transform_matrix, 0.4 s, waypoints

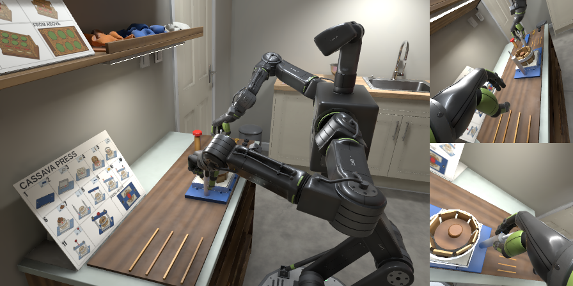R 464 -106 168, -1 2 -100, 98 -20 -2, 15, tips 18 30 124, 25 58 125, 5 61 125, -10 42 56, -22 42 51. L 391 334 237, 15 -21 -97, -56 79 -26, 35, tips 15 -22 124, 24 -72 125, 6 -72 125, -10 -40 66, -21 -39 60. Base. Camera 161 1078 699, 25 -88 -40, -96 -27 0
right matrix: 0.198 0.980 -0.011 0.464 0.980 -0.198 0.024 -0.106 0.022 -0.016 -1.000 0.168; gripper: 0.015; thumb: 0.018 0.030 0.124; index: 0.025 0.058 0.125; middle: 0.005 0.061 0.125; ring: -0.010 0.042 0.056; little: -0.022 0.042 0.051
left matrix: -0.817 -0.558 0.146 0.391 -0.576 0.788 -0.215 0.334 0.005 -0.260 -0.966 0.237; gripper: 0.035; thumb: 0.015 -0.022 0.124; index: 0.024 -0.072 0.125; middle: 0.006 -0.072 0.125; ring: -0.010 -0.040 0.066; little: -0.021 -0.039 0.060
base: 0.000 0.000 0.000

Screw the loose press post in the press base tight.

right matrix: 0.858 0.514 -0.007 0.465 0.514 -0.858 0.008 -0.111 -0.002 -0.011 -1.000 0.168; gripper: 0.000; thumb: 0.016 0.050 0.116; index: 0.021 0.048 0.121; middle: 0.005 0.049 0.119; ring: -0.011 0.043 0.056; little: -0.021 0.041 0.052
left matrix: -0.817 -0.557 0.146 0.391 -0.576 0.789 -0.214 0.333 0.004 -0.259 -0.966 0.238; gripper: 0.036; thumb: 0.015 -0.021 0.125; index: 0.024 -0.073 0.126; little: -0.021 -0.039 0.059
